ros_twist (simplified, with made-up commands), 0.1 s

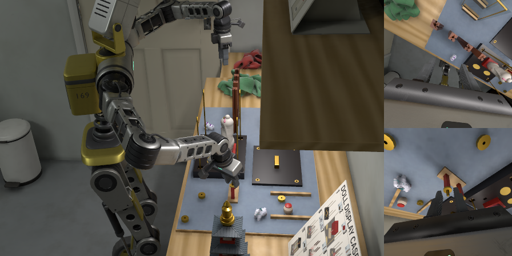R 410 -312 94, 26 22 -94, -66 75 0, 26. L 471 223 304, 0 0 -100, 10 -100 0, 57. Base. Camera 197 -1653 1186, 6 84 -54, 99 -10 -6

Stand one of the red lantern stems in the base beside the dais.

right_twist: {linear: {x: 0.000, y: 0.000, z: 0.000}, angular: {x: 0.00, y: 0.00, z: 0.00}}
right_gripper: {position: 0.026}
left_twist: {linear: {x: 0.000, y: 0.000, z: 0.000}, angular: {x: 0.00, y: 0.00, z: 0.00}}
left_gripper: {position: 0.057}
cmd_vel: {linear: {x: 0.000, y: 0.000}, angular: {z: 0.00}}
